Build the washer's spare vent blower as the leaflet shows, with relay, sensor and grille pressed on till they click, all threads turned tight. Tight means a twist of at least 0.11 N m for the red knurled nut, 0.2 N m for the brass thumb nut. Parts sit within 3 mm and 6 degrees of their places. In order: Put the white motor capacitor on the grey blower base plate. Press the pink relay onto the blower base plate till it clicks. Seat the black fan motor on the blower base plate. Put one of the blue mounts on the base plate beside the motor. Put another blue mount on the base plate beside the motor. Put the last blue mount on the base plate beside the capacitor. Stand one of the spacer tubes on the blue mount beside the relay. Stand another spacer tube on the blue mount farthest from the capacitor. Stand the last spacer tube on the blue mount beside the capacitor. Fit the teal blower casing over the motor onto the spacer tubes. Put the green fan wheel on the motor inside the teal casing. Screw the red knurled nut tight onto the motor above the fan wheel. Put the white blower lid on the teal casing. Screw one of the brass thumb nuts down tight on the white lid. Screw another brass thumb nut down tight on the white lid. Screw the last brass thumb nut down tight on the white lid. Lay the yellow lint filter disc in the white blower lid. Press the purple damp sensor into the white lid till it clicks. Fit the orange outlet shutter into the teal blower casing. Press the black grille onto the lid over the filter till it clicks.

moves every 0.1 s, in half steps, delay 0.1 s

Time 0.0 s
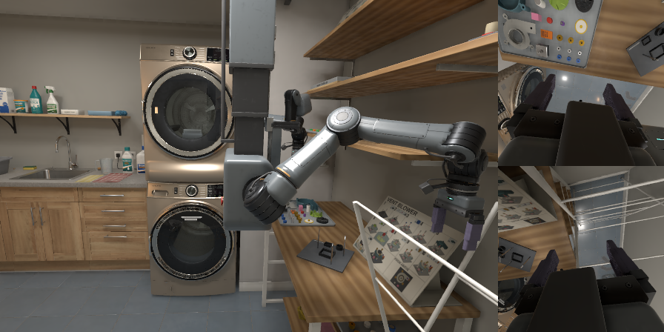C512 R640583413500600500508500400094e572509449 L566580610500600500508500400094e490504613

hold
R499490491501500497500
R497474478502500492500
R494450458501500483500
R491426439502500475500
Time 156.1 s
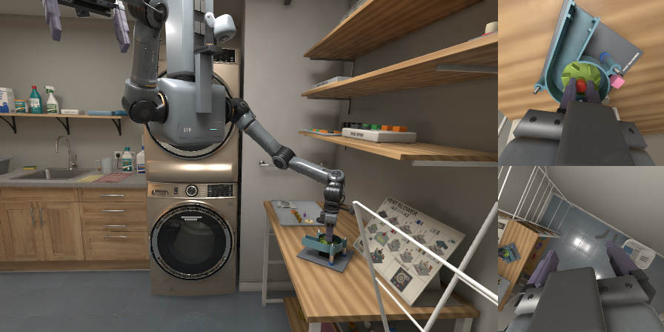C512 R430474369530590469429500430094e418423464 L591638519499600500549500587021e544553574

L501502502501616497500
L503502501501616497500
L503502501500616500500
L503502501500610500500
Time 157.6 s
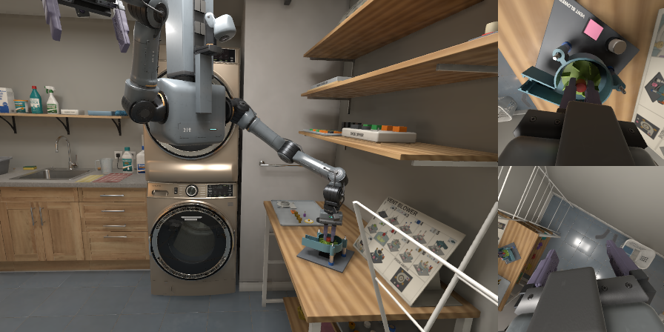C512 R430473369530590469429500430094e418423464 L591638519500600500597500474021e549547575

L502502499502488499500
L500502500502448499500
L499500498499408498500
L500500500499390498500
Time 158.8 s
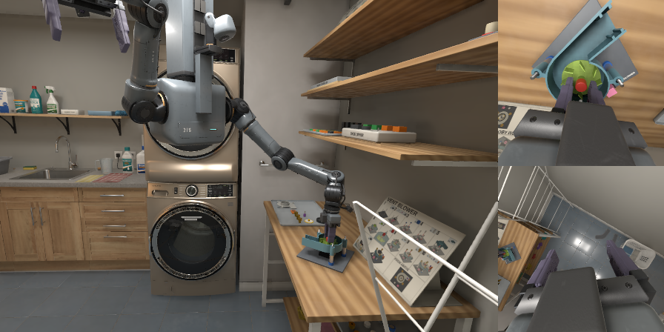C512 R430473369530590469429500430094e418423464 L591639519499600500482500598031e541556573

L502500499500386500500
L500500500500386500500
L500500500502386499500e462530489
L500502500502386499500
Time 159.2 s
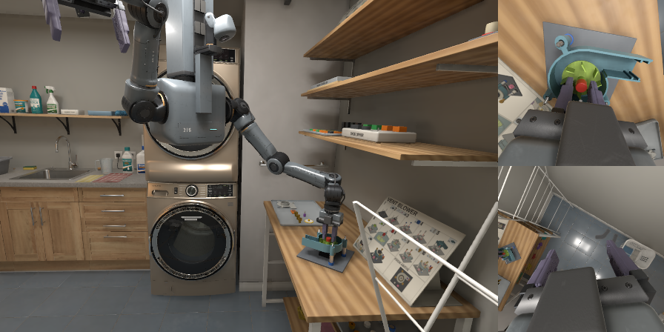C512 R430474369530590469429500430094e418423464 L591638519500600499414500550031e535561572

L500502500500386500500
L500500500500386500500
L500500500500386500500
L499500498500386500500
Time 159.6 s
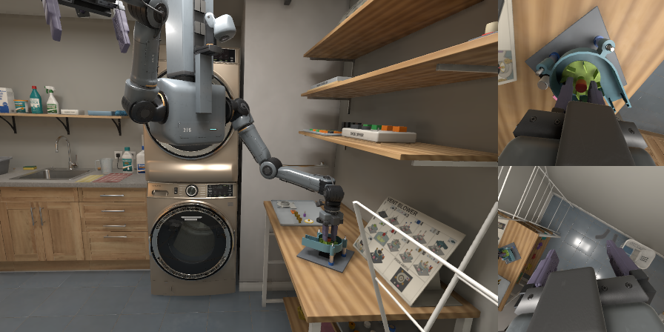C512 R430474369530590469429500430094e418423464 L591639519500600500406499466031e526567569

L500500500502386499500
L500500500502388499500
L502500499501388497500
L502500499499386498500
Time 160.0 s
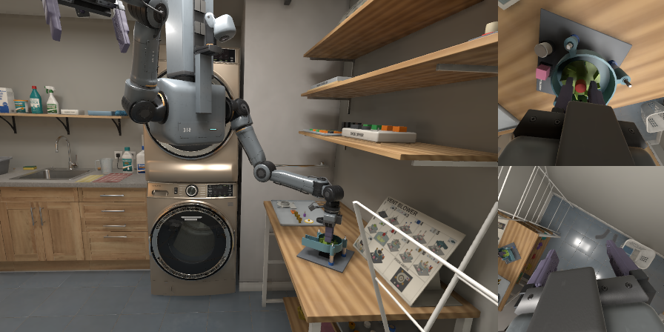C512 R430474369530590469429500430094e418423464 L591639519500600500465500406031e519571567

L500500500500386500500
L500498500500388500500
L500500500502388499500
L500500500502386499500
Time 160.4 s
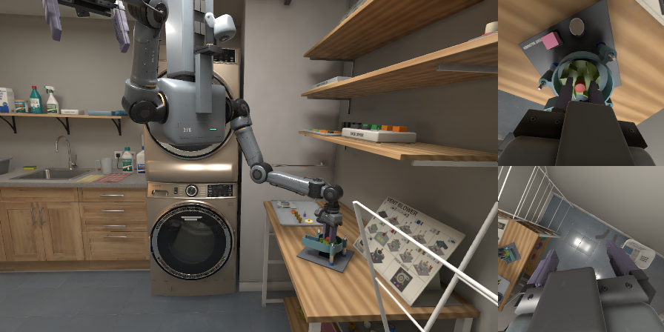C512 R430474369530590469429500430094e418423464 L591638519500600500548500413031e514573565

L502500499500386500500
L500500500500386500500
L500500500502386499500
L500500500502386499500
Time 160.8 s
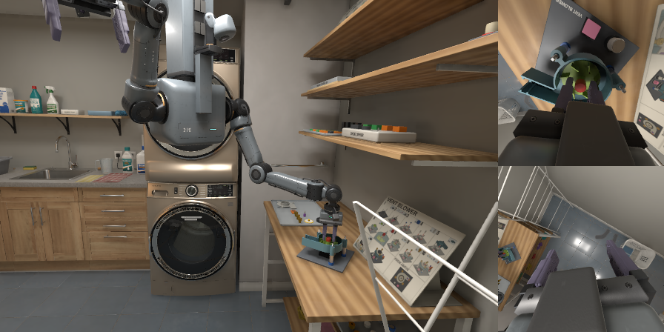C512 R430474369530590469429500430094e418423464 L591639519500600500600500492031e513572561

L500500500500388500500
L500500500500388500500e505490478
L501500502502386499500
L501500502502386499500
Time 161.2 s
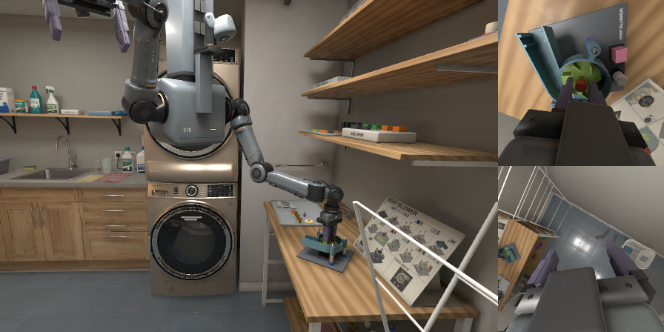C512 R430474369530590469429500430094e418423464 L591639519500600500578500562031e514571557

L501498497500386500500
L500500500500386500500
L500500500500386500500e511474459
L500500500501388502500e513466453
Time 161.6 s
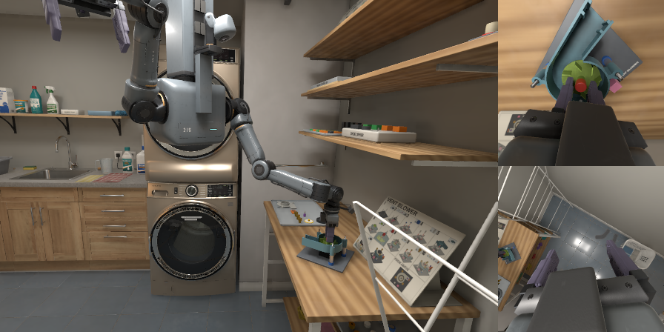C512 R430474369530590469429500430094e418423464 L591639519500600499502501600031e516566548

L500500500501396502500
L499498498500434500500e509472466
hold
hold
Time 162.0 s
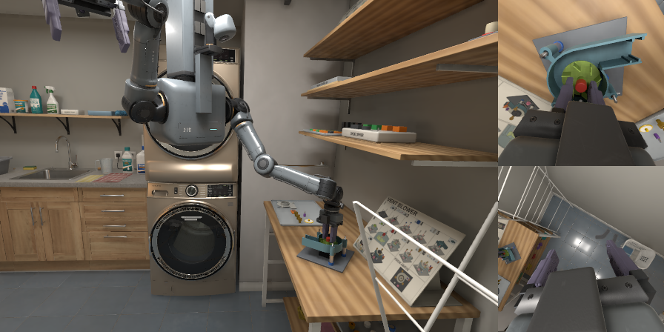C512 R430474369530590469429500430094e418423464 L591638519500600499444501583031e518559539

hold
L503500501500500500469
L500500500500502500500
L500500500
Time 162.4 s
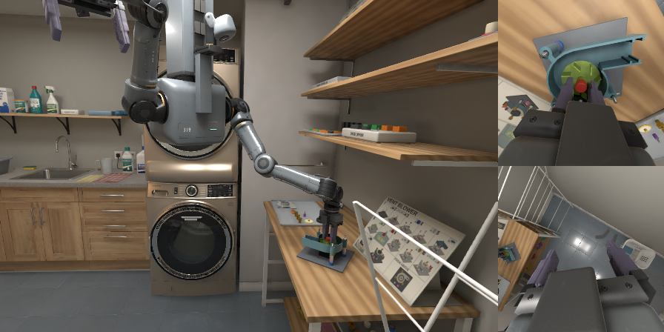C512 R430474369530590469429500430094e418423464 L591638519500600499445500583031e518559539

L500500500500510500500
L500500500500548500500
L500500500500586500500e496522527
L502500499502604499500
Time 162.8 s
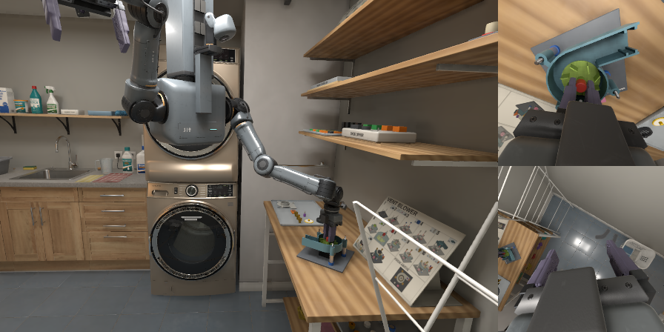C512 R430474369530590469429500430094e418423464 L591639519500600500476500597021e518561542

L502500499502606499500
L503500501500606500500e490528543
L501500502500608500500
L501502502499608498500
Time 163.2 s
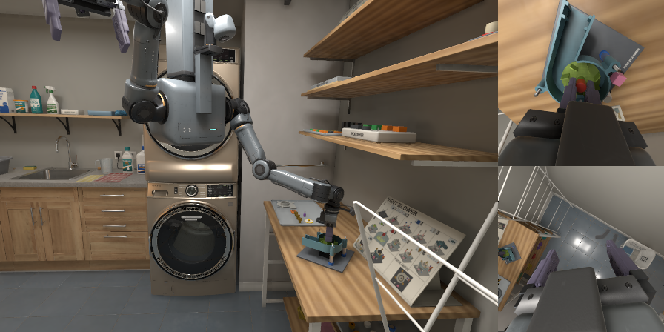C512 R430473369530590469429500430094e418423464 L591638519499600500545500589021e517565548

L500502500499606498500
L500500500502606499500
L503500501502606499500
L503500501500606500500
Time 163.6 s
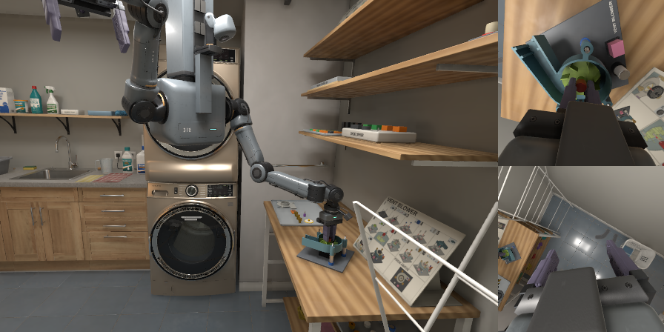C512 R430474369530590469429500430094e418423464 L591639519500600501596500528021e515570556

L503500501499606498500
L503500501499604498500
L503500501499604498500
L502500499499606498500
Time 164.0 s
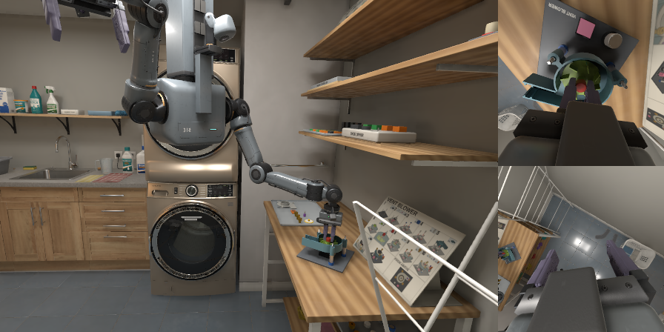C512 R430474369530590469429500430094e418423464 L591639519499600500587501450021e513572561

L503500501499606498500
L503500501499606498500
L503500501499608498500
L502502499500610500500
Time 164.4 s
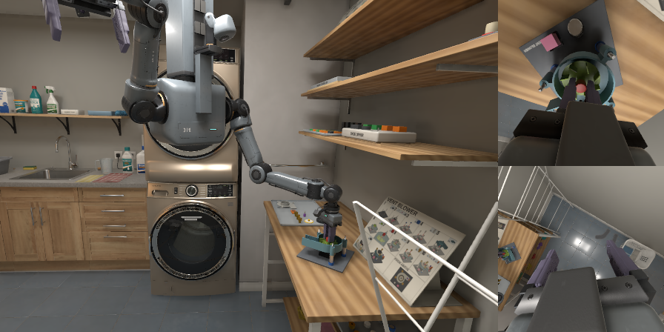C512 R430474369530590469429500430094e418423464 L591639519501600500525500403021e513573564

L500500500500496500500
hold
hold
hold
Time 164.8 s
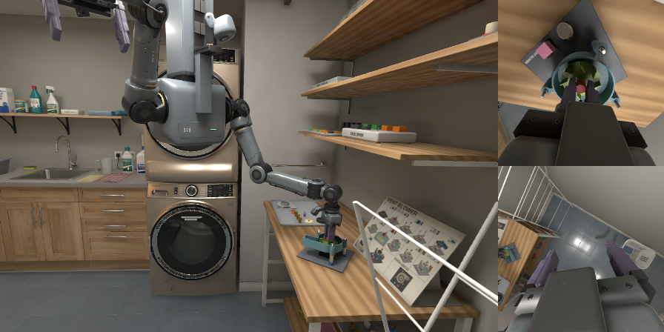C512 R430474369530590469429500430094e418423464 L591639519501600500516500401021e514573565

hold
L500500500500528500500
L500500500500558500500
L500500500500572500500
L500500500500568500500
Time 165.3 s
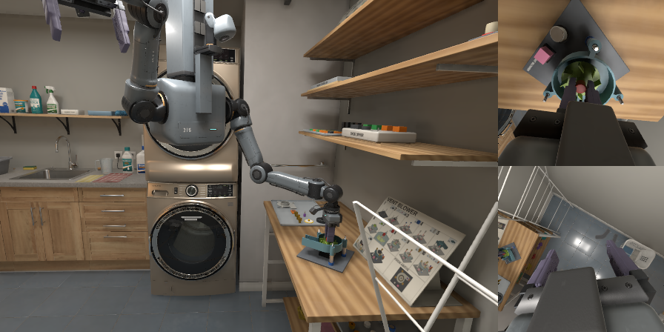C512 R430474369530590469429500430094e418423464 L591639519501600500495500400021e514573566

L498500501500544500500
hold
hold
L501500502501502502510
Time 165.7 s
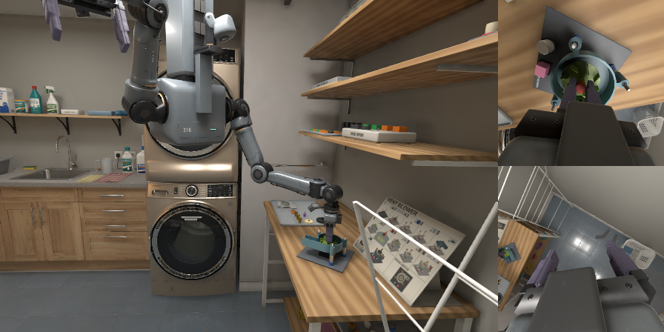C512 R430473369530590469429500430094e418423464 L591639519501600500464500407020e515573566

L501500502501502502508
L499500503500500500500
hold
L499496498
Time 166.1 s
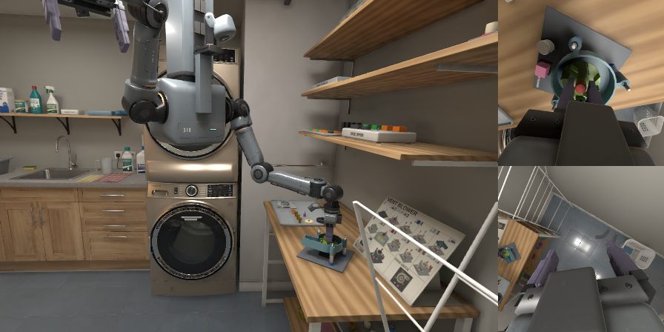C512 R430474369530590469429500430094e418423464 L591639519501600500463500407028e515573566

L501478497
L500460507
L495454539500494500500
L486462574500488500500
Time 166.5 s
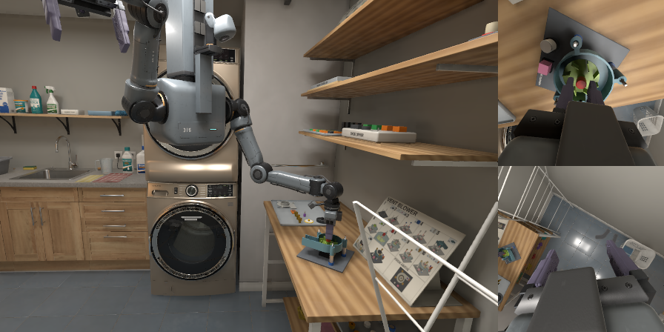C512 R430473369530590469429500430094e418423464 L591634519501600500463500407028e514573566

L480484604501474502500
L478504620499460503500
L477512630498450501500
L476514628500444500500
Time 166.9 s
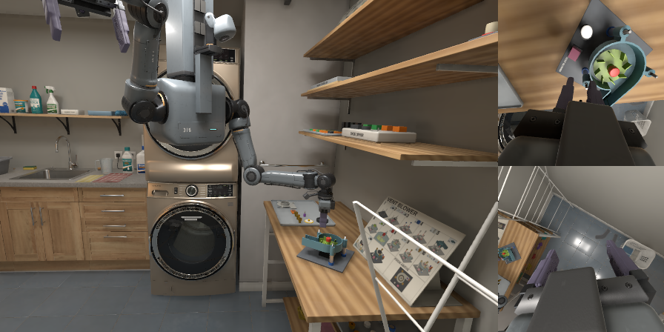C512 R430474369530590469429500430094e418423464 L588630540500600499482499402028e504578573

L476514628501442502500
L478514627501442502500
L479512629500442500500
L479512629502442499500
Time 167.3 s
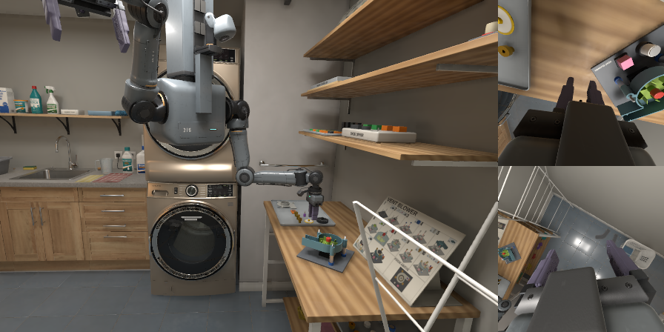C512 R430474369530590469429500430094e418423464 L583633568500600499525499403028e493581580

L478514627503442501500
L476512628501442502500
L478512627500442500500
L478514627500442500500
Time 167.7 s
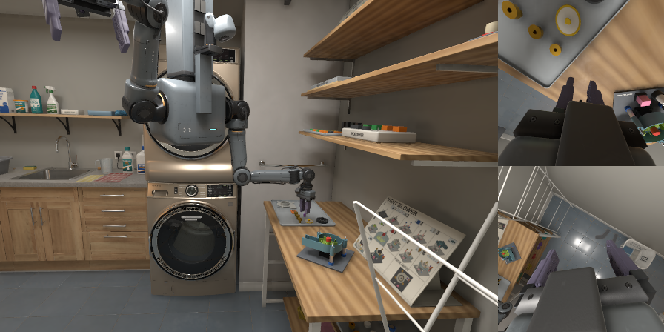C512 R430474369530590469429500430094e418423464 L578635597500600499564499423028e488582584

L478512627501442502500
L479510629501442502500
L478512627502442499500
L478512627502442499500
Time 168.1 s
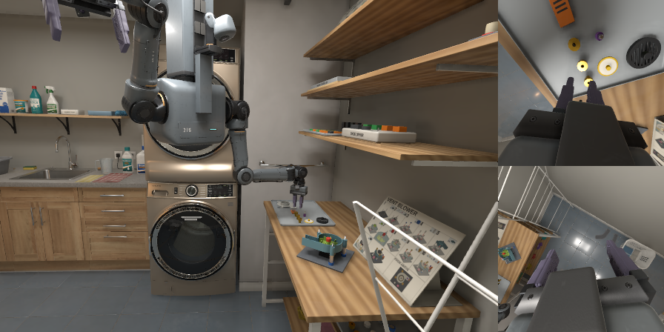C512 R430474369530590469429500430094e418423464 L573638625500600499591499459028e491582588

L478512627501442502500
L479512629501442502500
L479512629503446501500
L479512624502452499500
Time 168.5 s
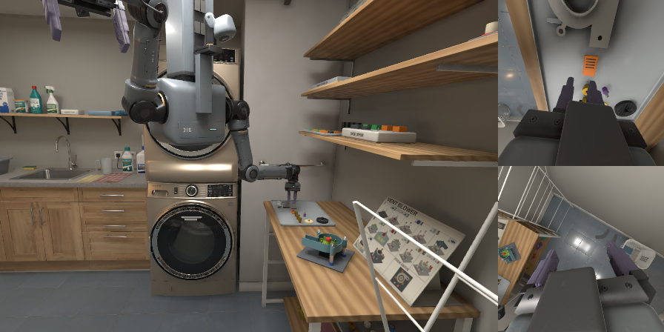C512 R430474369530590469429500430094e418423464 L568641653500600499600500502028e499579596

L480510619500464500500
L481510606501478502500
L487518575503488501500e518476553
L493524540
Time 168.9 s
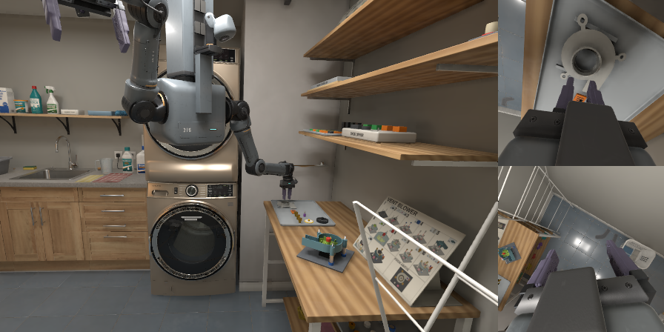C512 R430474369530590469429500430094e418423464 L564643679500600499595500530028e508573610

L497518514
hold
hold
hold
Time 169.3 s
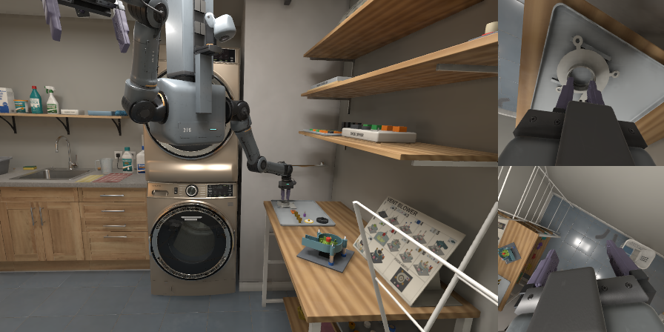C512 R430474369530590469429500430094e418423464 L563647684500600500595500532028e509571615

L500500500500500500540
L500500500500500500540
L500500500500500500540
L502500499500500500540
L500500500500500500540
L500500500500500500535
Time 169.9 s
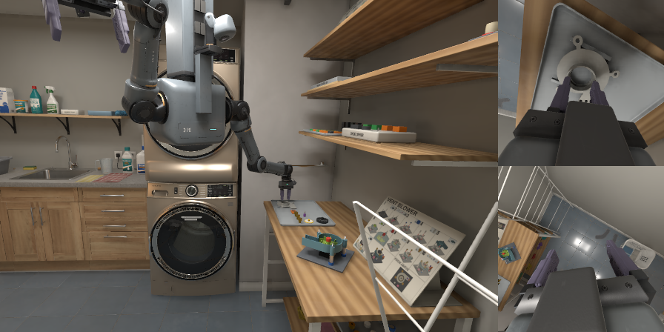C512 R430474369530590469429500430094e418423464 L563647684500600500595500532047e509571615

hold
hold
hold
hold
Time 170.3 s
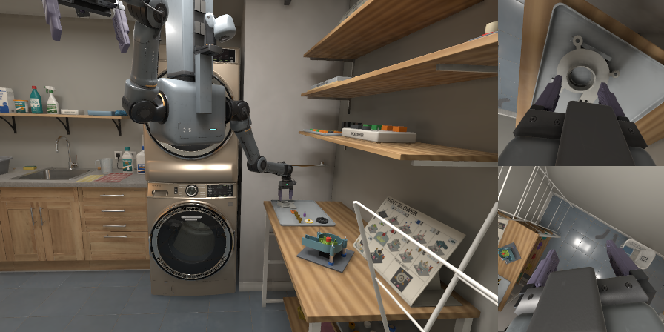C512 R430474369530590469429500430094e418423464 L563647684500600500595500532075e509571615

hold
hold
L500518500
L500536500
L500540500
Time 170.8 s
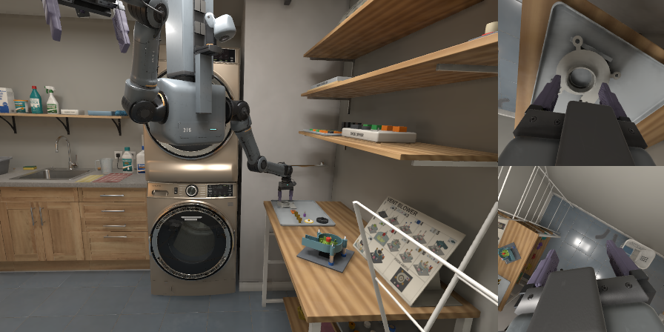C512 R430474369530590469429500430094e418423464 L563650684500600500595500532075e510571615

L500532500
L500518500
L500506500
hold
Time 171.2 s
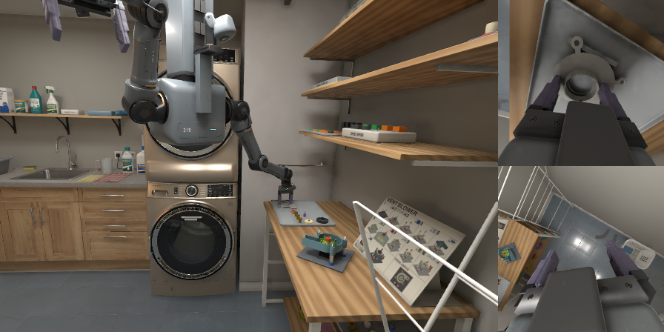C512 R430474369530590469429500430094e418423464 L563655684500600500595500532075e511569617

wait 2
L500500500500500500460
L500500500500500500460
L500500500500500500460
hold
L500500500500500500460
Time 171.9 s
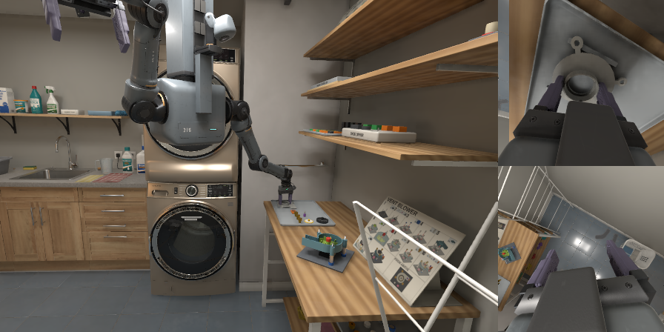C512 R430474369530590469429500430094e418423464 L563655684500600500595500532062e511569617

L500500500500500500490
L500496500500500500490
L502478499500500500490
L502460492
L508456461500504500500
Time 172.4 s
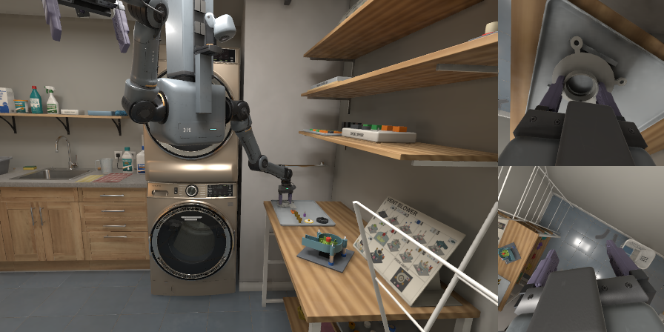C512 R430474369530590469429500430094e418423464 L563652684500600500595500532062e510571615

L513464425498512501500
L519474394498524501500
L521480379500538500500
L523482370500548500500
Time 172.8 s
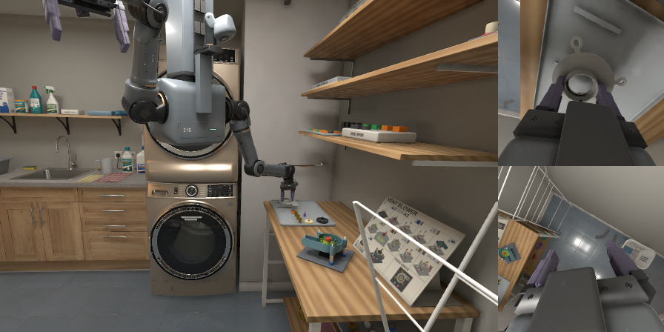C512 R430474369530590469429500430094e418423464 L566645670500600500597500523062e504576605

L523482368498554501500
L523482370498558501500
L523484370500560500500
L523484370500558500500
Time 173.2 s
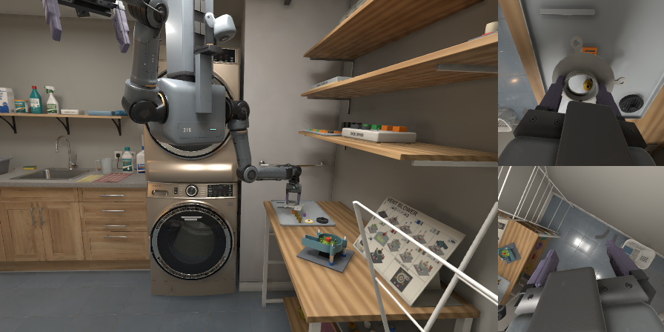C512 R430474369530590469429500430094e418423464 L570641641500600500599500484062e494581592

L524482372498558501500
L524482372498558501500
L523482370500560500500
L523482370500558500500
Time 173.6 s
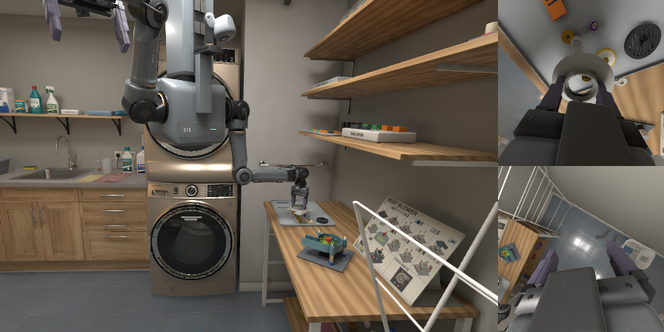C512 R430474369530590469429500430094e418423464 L575637613500600501582501443062e489582587

L524482372498558501500
L524482372498558501500
L524482372497558499500
L522482373498558501500
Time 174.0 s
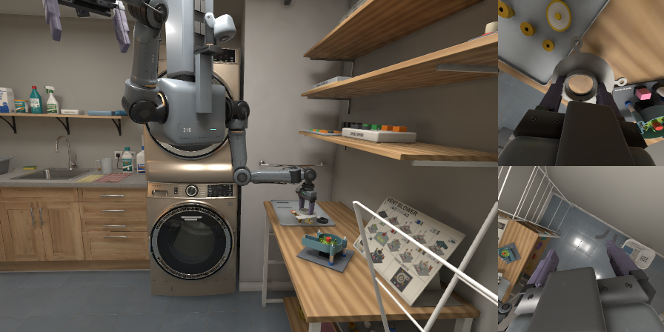C512 R430474369530590469429500430094e418423464 L580633585500600501550501413062e490582584

L524482372500558500500
L524482372500558500500
L523482370498556501500
L524480372497554499500
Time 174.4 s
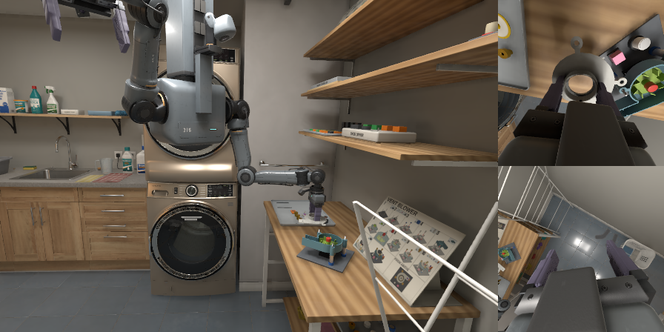C512 R430474369530590469429500430094e418423464 L584629556500600501507501400062e497580578

L523482375499548498500
L521486379500536500500
L518494393498524501500
L513514432498514501500
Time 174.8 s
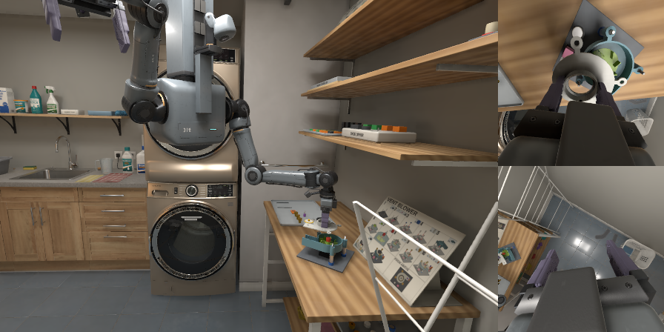C512 R430474369530590469429500430094e418423464 L589625529500600501472501404062e509576569

L505530468
L502524492
hold
hold
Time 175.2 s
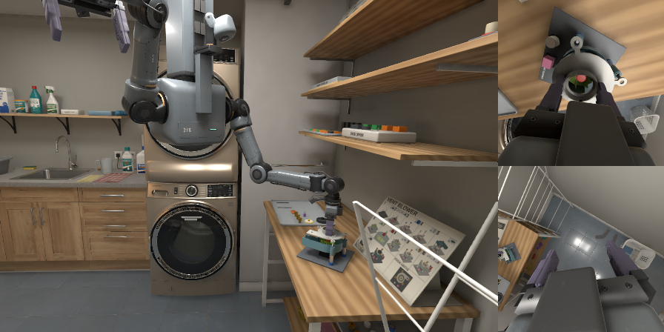C512 R430474369530590469429500430094e418423464 L591629519499600501466500406062e514573565

hold
hold
L500500500
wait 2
L500500500
L500504500499500498500
L499510498
